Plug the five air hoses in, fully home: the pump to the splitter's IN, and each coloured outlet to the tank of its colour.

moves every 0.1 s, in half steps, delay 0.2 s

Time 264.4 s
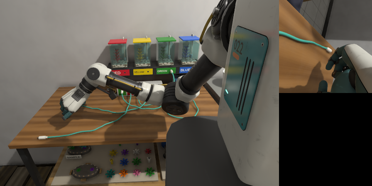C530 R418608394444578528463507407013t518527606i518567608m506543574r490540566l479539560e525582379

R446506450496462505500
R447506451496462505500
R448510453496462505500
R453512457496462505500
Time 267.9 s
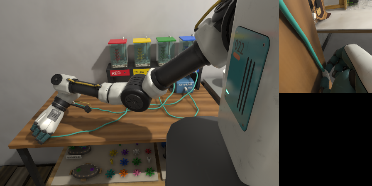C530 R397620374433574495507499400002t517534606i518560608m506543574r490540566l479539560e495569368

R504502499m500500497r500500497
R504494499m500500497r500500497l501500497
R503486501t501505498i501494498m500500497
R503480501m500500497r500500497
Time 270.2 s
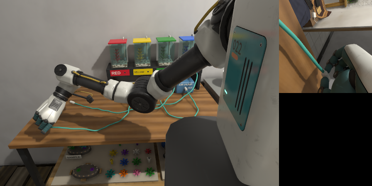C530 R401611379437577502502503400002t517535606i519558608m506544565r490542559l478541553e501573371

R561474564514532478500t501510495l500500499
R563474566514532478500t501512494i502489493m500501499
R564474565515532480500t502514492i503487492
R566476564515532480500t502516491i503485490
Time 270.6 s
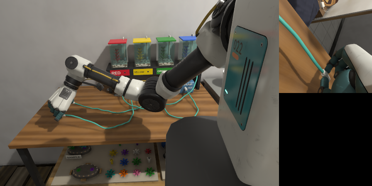C530 R414606393451585521482514403002t517535606i518558608m506544564r490543556l478542551e510576377

R563476563514534481500t502517490i504484489
R562476562512534482500t502519488i504482488
R563476559512534482500
R565476559515536483500
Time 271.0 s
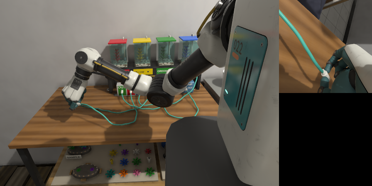C530 R428601409472587540461528412002t518535606i518558608m506545563r490543556l478542551e518575385

R564478558515536483500
R563480556514536485500
R562478554515536487500
R561480553515536487500t502517490i504484489
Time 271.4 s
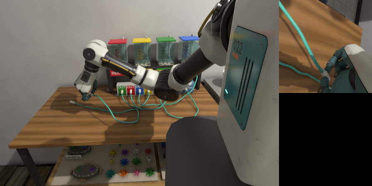C530 R442597422494585552445541427002t518535606i518558608m506545563r490543556l478542551e525573392

R560480551515536487500t502518489i504483488
R560482551517536486500t502517490i504484489
R560482548518534488500t501513493i503487492m500500499r500501499
R559482547519534489500t500510495i502490494
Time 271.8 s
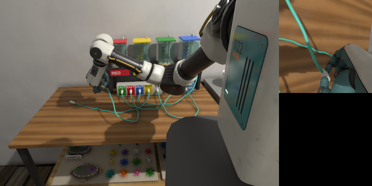C530 R453594432513580559434551445002t518535606i518558608m506545563r490543556l478542551e530571396

R556484546519534489500t500509496i502491495
R555486547519534489500
R552488547519532489500
R546490546519530489500r500499500
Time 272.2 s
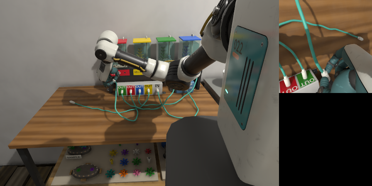C530 R465591442533570563428562469002t518535607i518558608m506545562r490544555l478542551e534569399

R536494541514520493500t500509495
R525496536509510496500
R515498521m500500501
R505498507502502499500
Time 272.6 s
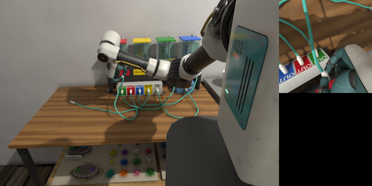C530 R475590452550560562429569491002t518535607i519558608m506545562r490543555l478542551e536567401

hold
hold
hold
hold
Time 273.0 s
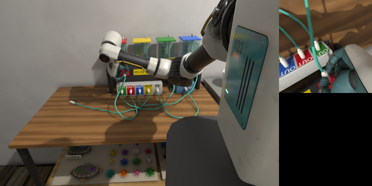C530 R477590455552558562429570494002t517535606i519558608m506545563r490543555l478542551e537566402

R502498503
R503500508
R502500511
R501498512
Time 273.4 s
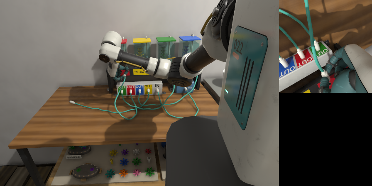C530 R477590456552558562429570493002t517535606i519558608m506545563r490543555l478542551e537566402

R500496510
R500494507
R501496504
hold
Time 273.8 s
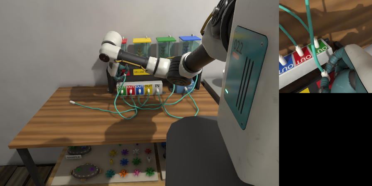C530 R476590458552558562429570493002t517535606i519558608m506545563r490543555l478542551e536566402

Rt501510494i502489493
Rt501512493i502487492
Rt501514492i502486491
R502496499t502521487i503480486
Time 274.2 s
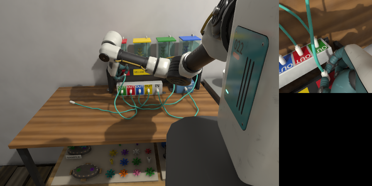C530 R476590458552558562429570493002t518535606i519558608m506545563r490543555l478542551e536565402

Rt503524484i503477482
R500496500497496499500
R501494504496492501500t504525483i504476481
R500492507494490502500i505476481
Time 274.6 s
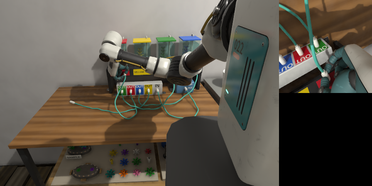C530 R476590458552558562429570493002t517535606i519558608m506545563r490543555l478542551e536565402

R501492509493490500500t503526482
R501494512493490500500
R500494514493490500500
R501494516493488500500
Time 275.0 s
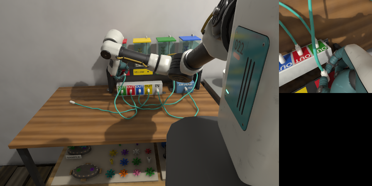C530 R476590459548562563430570485002t520535607i519558608m506545563r490543555l478542551e538563404

R500492514493488500500
R501492516496492501500
hold
hold
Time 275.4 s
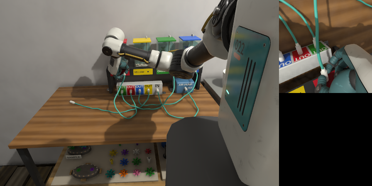C530 R475590460543565563431569476000t524536607i519558607m506545563r490543555l478542551e539561406

R502494511
Rt495524481i505477483
hold
Rt496519487i504481488
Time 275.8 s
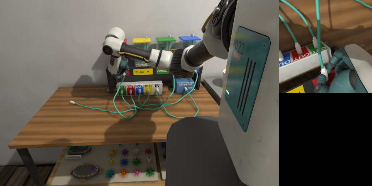C530 R475590461542566562431568475000t525537607i519558607m506545563r490543555l478542551e539560407

R502496506t498507497i501493497
R501496502t500499500i500501500
R503498501t500496500i500503500
R502498496502500499500t500494501i500505500
R503500483510508500500
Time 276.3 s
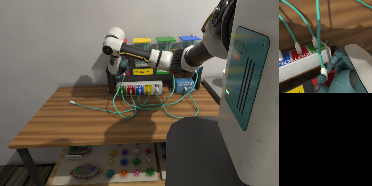C530 R475590461542565563431568475001t525536607i518559607m506545563r490543555l478542551e539560407

R504500471517518500500t500497500
R505502465523522501500t498499499m500499502r500499502l500500501
R503500469522522500500t496499499m500498506r500498504l501499504
R502500479514514500500t495500500m500498507r500499503l501499503
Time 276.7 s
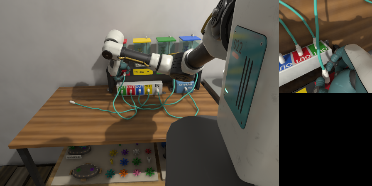C530 R476591458547561564430570486008t525531607i518563607m506545563r490543556l478542551e539563405

Rt495500500i499500500m500499507r500499506l501498505
Rm500500505l500500503
Rt498500500m500500504l500500503
Rr500500502l500500502
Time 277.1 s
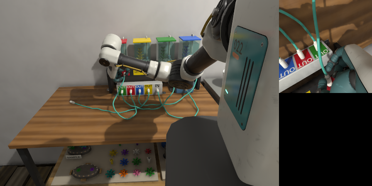C530 R476591455552555565429570497008t519531607i518563607m506543571r490541561l478540556e537568400

Rr500500502
Rr500500502
R499498498r500500502l501500501
R497500502503502501500
R497500502t499505500i500496501l501499501
hold
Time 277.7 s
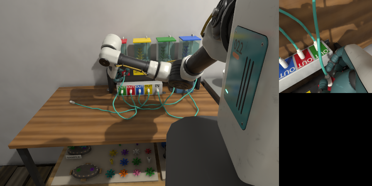C530 R476591455552555565429570497008t518531607i518563607m506543574r490541565l478540558e537569400

Ri501495500
R502496499t500502500i501494500
Ri501494500
Rt500498500i500495500
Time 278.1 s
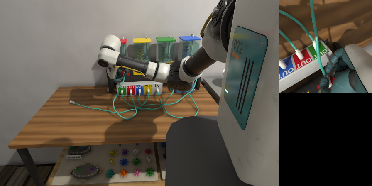C530 R476591455553555565429570499001t517535607i518560608m506543574r490541566l479539559e536569399

Rt500500499i500497498
Rt501504497i501495496m500500498r500500498l500501498
Rt501507497i501494496m500500497r500500497l500500497
Rt501505498i501495498m500500497l501500497
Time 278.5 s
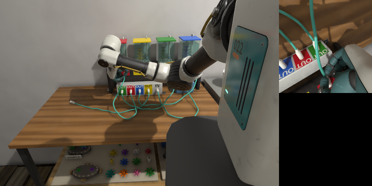C530 R476591455553555565429570499000t517535607i519555608m506543574r490541566l479539559e536569399

Rt500505498m500500497r500500497l501500498
R500496500m500500497r500500497l501501498
R501496502m500500497l500500498
R502496506t500506497i501494497m500500497r500500497l500500498
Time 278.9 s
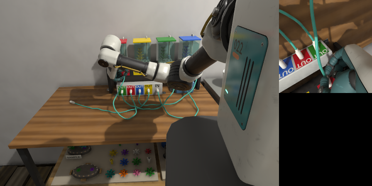C530 R476591455553555565429570499000t518535606i519554608m506543570r490541562l479539556e536569399

R503494508t500507497m500500497l500500498
R504492512t500508496i501492496m500500497r500501497l500501498
R503490515t500509496i502491495m500500497l500501498
R504490517t500510495i502490494m500501498r500501498
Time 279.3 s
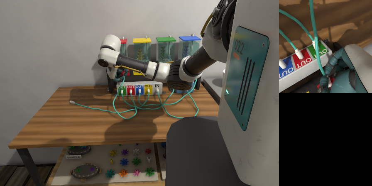C530 R476591456553555565429570499000t519535606i519554608m507543566r490541559l479540553e536569399

R505490518t499511495i502489494m500501498r499501498l500501499
R505492518m500501499l500501499
R505492521i499490495m500501499r499501499
R506488523r500501499
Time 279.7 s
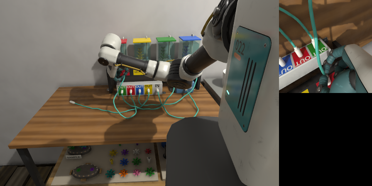C530 R476590457552555565429570498000t520536605i521554607m507544563r490542557l478541552e536568400

R509486523
R509486520
R506486520503502501500
R506486520
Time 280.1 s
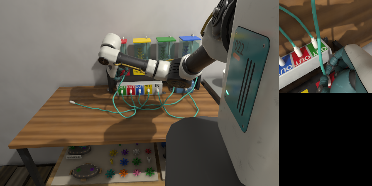C530 R476591457552555565429570497000t520536605i519555607m507545563r490543556l478542551e536567401

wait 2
R506486520
hold
R508484522
hold
R509484523
R507484524
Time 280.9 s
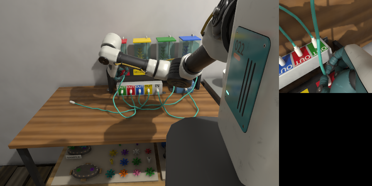C530 R476590458552556565429570497000t520537605i519555606m507545563r490543556l478542551e536567401

hold
hold
R506488515
R503492508t499506498i501493498m500499503r500499502l500499501
R502494499t498499500i499502500m500499506r500498506l501499503
